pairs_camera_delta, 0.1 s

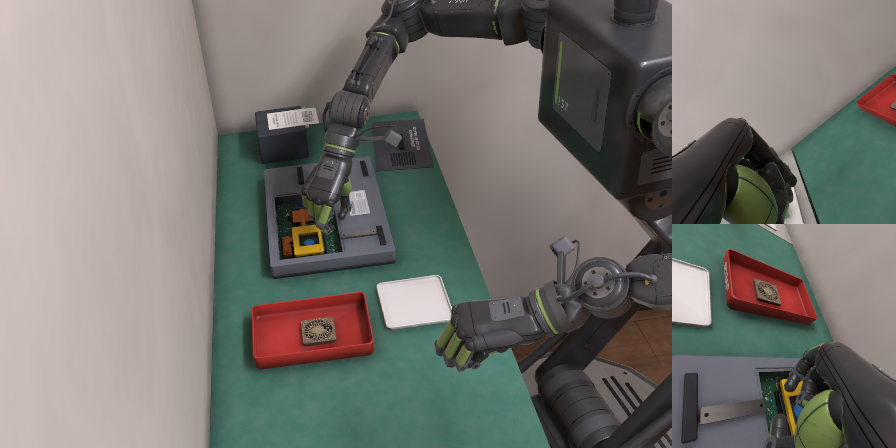R -1 5 1529, 7 81 59, -51 54 -67, 15, tips 17 26 106, 17 67 108, 6 44 74, -10 40 66, -21 39 60. L 157 182 1064, -34 74 58, 94 28 19, 0, tips 22 -44 81, 17 -48 125, 6 -44 74, -10 -40 66, -22 -39 60. Base. Camera 1769, -8 -80 -60

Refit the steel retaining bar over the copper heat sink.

R: position x=+10 y=+1 z=+0 rotation rx=-1.3 ry=-7.7 rz=-5.4 grip=-1 thumb thumb_x=+0 thumb_y=-1 thumb_z=+0 index index_x=+0 index_y=-1 index_z=+0 middle middle_x=+0 middle_y=-1 middle_z=+0 ring ring_x=-1 ring_y=+0 ring_z=+0 little little_x=+0 little_y=+0 little_z=-1 | L: position x=+0 y=+0 z=+0 thumb thumb_x=+0 thumb_y=-1 thumb_z=+0 index index_x=+0 index_y=+0 index_z=+0 middle middle_x=+0 middle_y=+0 middle_z=+0 ring ring_x=+0 ring_y=+0 ring_z=+0 little little_x=+0 little_y=+0 little_z=+0 | base forward=+0 left=+0 turn_left=+0.0
